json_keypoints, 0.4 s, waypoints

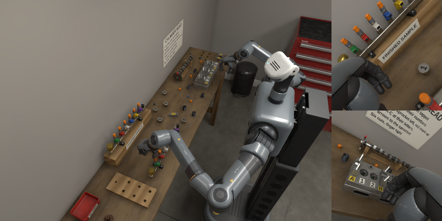R 339 -524 160, 1 2 -100, 92 -40 0, 36, tips 17 21 123, 26 73 125, 6 73 124, -13 40 66. L 566 289 121, -10 3 -99, -97 24 10, 40, tips 16 -18 123, 26 -74 124, 6 -75 125, -13 -40 67. Base. Camera 211 963 1194, 26 -66 -71, -93 -36 0
{"right": {"points": [337.8, -525.7, 280.3, 313.1, -512.6, 160.3, 364.6, -535.1, 160.4], "thumb": [16.6, 20.5, 123.4], "index": [25.9, 73.1, 124.7], "middle": [5.6, 73.4, 124.4], "ring": [-13.1, 40.2, 66.5]}, "left": {"points": [577.4, 285.6, 240.6, 536.8, 296.4, 124.3, 594.3, 282.4, 118.2], "thumb": [15.8, -18.5, 123.0], "index": [26.0, -74.2, 124.2], "middle": [5.6, -74.7, 125.0], "ring": [-13.1, -40.3, 66.6]}, "base": [0.0, 0.0, 0.000]}

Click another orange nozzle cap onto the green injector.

{"right": {"points": [341.2, -524.0, 280.1, 316.0, -511.2, 160.1, 367.6, -533.6, 160.1], "thumb": [16.5, 20.0, 123.5], "index": [25.7, 72.5, 124.7], "middle": [5.6, 74.9, 124.5], "ring": [-13.2, 40.1, 66.6]}, "left": {"points": [576.7, 288.0, 218.3, 535.7, 298.1, 102.1, 592.7, 284.3, 95.8], "thumb": [17.4, -19.6, 123.9], "index": [25.7, -74.3, 124.1], "middle": [5.6, -74.7, 125.1], "ring": [-13.3, -40.0, 66.2]}, "base": [0.0, 0.0, 0.001]}
